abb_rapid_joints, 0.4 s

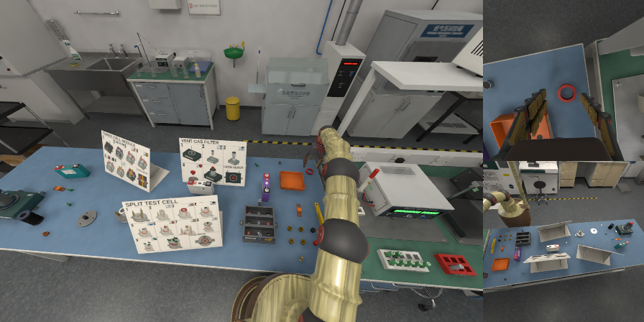R joints 7 65 10 37 0 68 -7, 860 -99 70, 0 0 -100, 0 -100 0, 74. Torso joints 279. Base. Camera 60 207 918, 64 15 -75, 22 -97 0
MoveAbsJ [6.8,64.8,10.5,36.8,-0.2,67.7,-6.8], vmax, fine, tool0;
g_MoveTo 74.1;
Set_torso [278.7];
Set_base [0.0,0.0,0.0];

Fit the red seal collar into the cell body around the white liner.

MoveAbsJ [7.4,67.5,10.4,35.1,-0.4,66.1,-7.3], vmax, fine, tool0;
Set_base [0.1,0.0,0.0];
